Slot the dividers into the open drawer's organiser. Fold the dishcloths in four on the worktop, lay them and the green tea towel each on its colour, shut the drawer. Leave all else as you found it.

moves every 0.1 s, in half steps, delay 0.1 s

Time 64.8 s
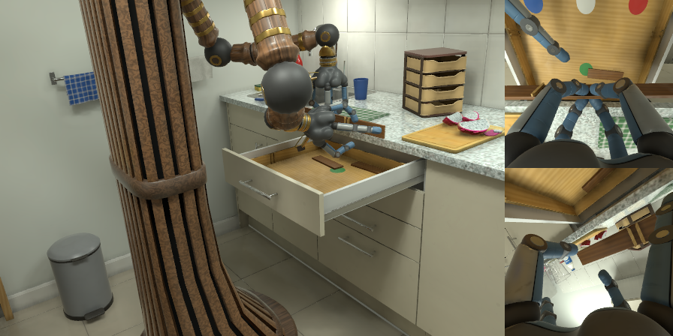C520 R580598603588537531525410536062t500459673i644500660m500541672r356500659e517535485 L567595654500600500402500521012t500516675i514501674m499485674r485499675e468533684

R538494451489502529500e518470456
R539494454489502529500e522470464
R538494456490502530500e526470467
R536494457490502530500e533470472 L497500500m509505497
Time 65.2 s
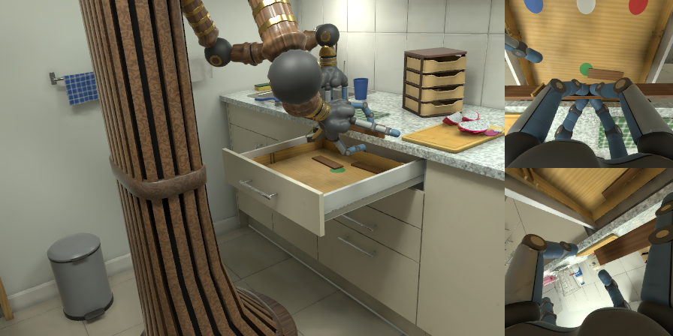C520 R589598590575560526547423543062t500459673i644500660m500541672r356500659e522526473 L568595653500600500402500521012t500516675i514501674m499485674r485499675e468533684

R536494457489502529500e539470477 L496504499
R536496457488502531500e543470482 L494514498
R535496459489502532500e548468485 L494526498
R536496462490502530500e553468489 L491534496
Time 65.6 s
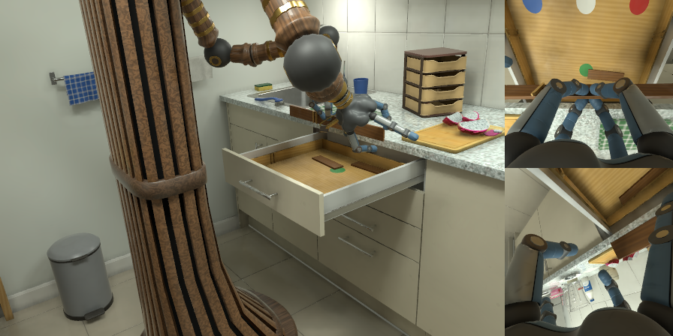C520 R596598582562576521562437547062t500459673i644500660m500541672r356500659e528521469 L567597653500600500402500521012t500516675i514501674m499484675r485499675e468534684

R533494465490500530500 L485540494
R533494465488500531500e546478501 L483540493
R532494466488502531500e529494511 L482538491501502498500e489506492
R530496470490502530500e527498517 L480536490
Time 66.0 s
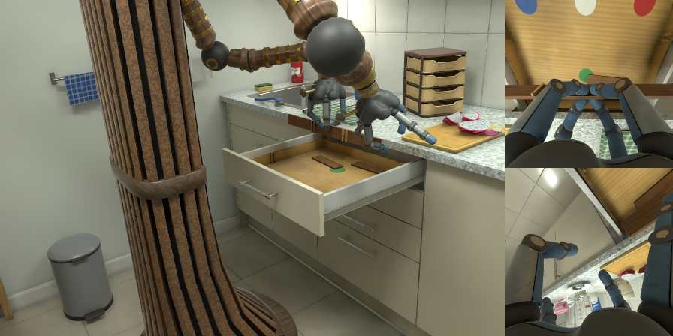C520 R603598573543589514574457551062t500459673i644500660m500541672r356500659e539514467 L565606652500600500402500522012t500516675i514501674m499484675r485499675e465536681

R530496472490502530500e532498521 L478534489
R530496472489502529500e528508530 L477530488
R528496476489502529500e530510534 L478526486
R524498481491502526500 L473524485
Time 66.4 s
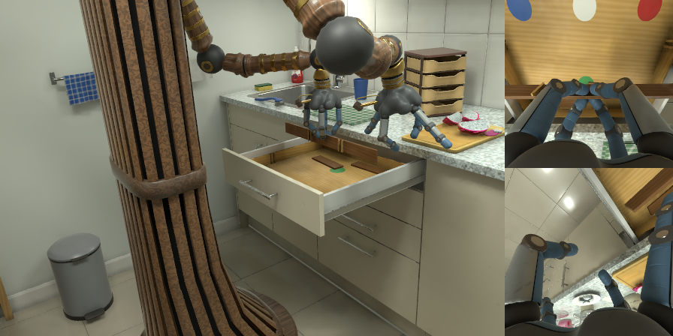C520 R610598567521597507582478553062t500459673i644500660m500541672r356500659e544514470 L561614649501600500403500523012t500516675i514501674m499484675r485499675e460538678

R521496485492502521500 L470522483
R517496487493502517500 L467522481
R510496490494500515500e523502527 L464520481
R506496495496500509500e508514526 L461518479
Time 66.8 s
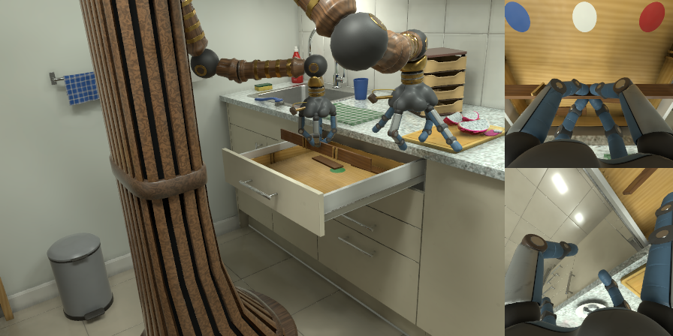C520 R614597563503600501585496553062t500459673i644500660m500541672r356500659e552514477 L554620645501600500403501523012t500516675i514501674m499484675r485499675e453542673

R501498498496500505500e499516522 L458516476
R500498497498500503500e498512516 L459512478
L464508481
R499498502 L472504484
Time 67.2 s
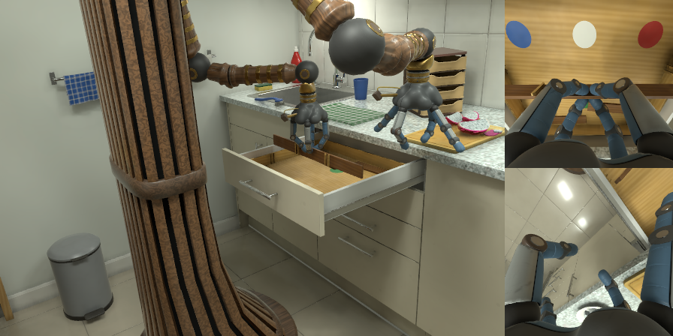C520 R615597562500600500585500552062t500459673i644500660m500541672r356500659e552516479 L547623640501600501403501522012t500516675i514501674m499484675r485499675e447544670

L480502490
L489500495
L494500498
hold
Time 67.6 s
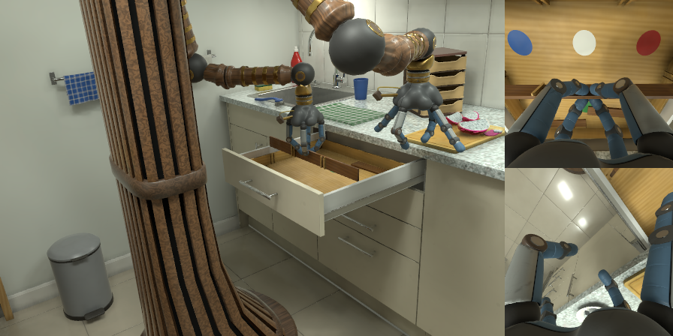C520 R615597562500600500585500553062t500459673i644500660m500541672r356500659e552516480 L543624638501600501403501522012t500516675i514501674m499484675r485499675e444544670

hold
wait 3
R496498502 L496496502
hold
hold
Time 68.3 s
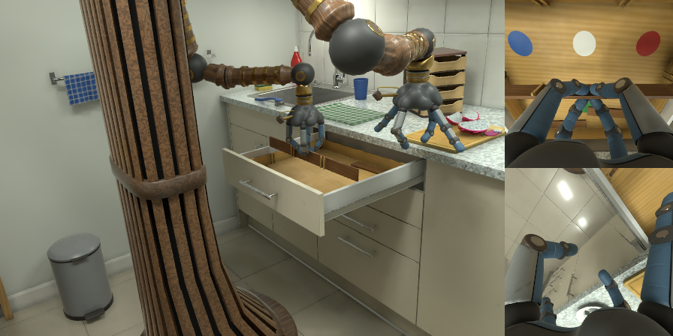C520 R615597562500600500585500553062t500459673i644500660m500541672r356500659e552516480 L543623638501600501403500523012t500516675i514501674m499484675r485499675e444544670

hold
L497500500500502500500
L499504502t500495497i492491495
L499506502
L499508502498500499500
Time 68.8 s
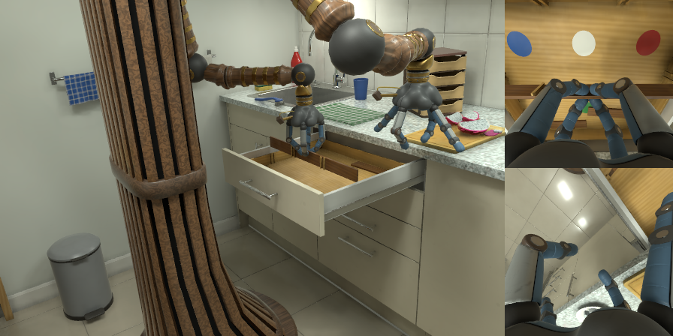C520 R615597562500600500585500553062t500459673i644500660m500541672r356500659e552516480 L543624639500600501403500523012t500516675i514501674m499484675r485499675e444544670

L498508503
L498508503498502499500
L498508503498502499500
L499508502
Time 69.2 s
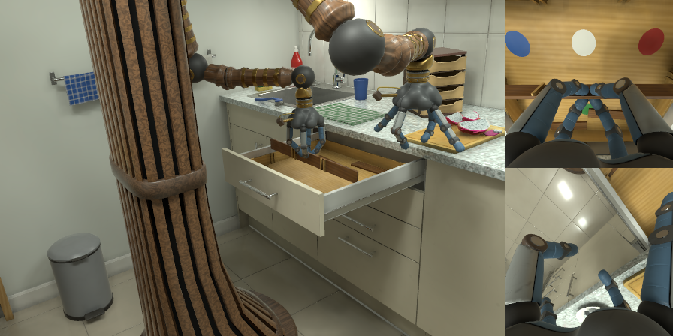C520 R615597563500600500585500553062t500459673i644500660m500541672r356500659e552516480 L544627639501600500403501524012t500516675i514501674m499484675r485499675e444544670

L499506502498500499500
hold
L496500502
hold
